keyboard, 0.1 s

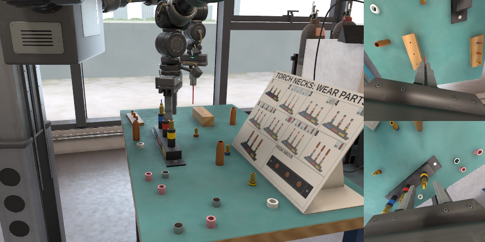R -31 266 893, 0 100 0, -22 0 -98, 46. L 51 238 1258, 0 100 0, -98 0 21, 3. Base. Camera 414, 0 31 95, 100 -1 0

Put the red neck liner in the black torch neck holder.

R> e12 L> a6 r8 s16 x3
